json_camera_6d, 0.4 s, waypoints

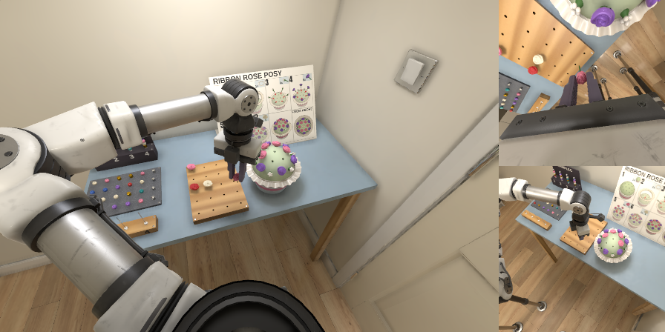R -35 26 589, -6 76 64, 93 28 -24, 19. Base. Camera 1378, 0 -69 -72
{"arm": {"position": [-0.035, 0.026, 0.589], "rotation": [0.362, -0.583, 0.727, 0.930, 0.277, -0.242], "gripper": 0.019}, "base": [0.000, 0.000, 0.000]}

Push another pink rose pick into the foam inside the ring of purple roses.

{"arm": {"position": [0.046, -0.029, 0.576], "rotation": [0.266, -0.756, 0.599, 0.964, 0.197, -0.179], "gripper": 0.015}, "base": [0.000, 0.000, 0.000]}
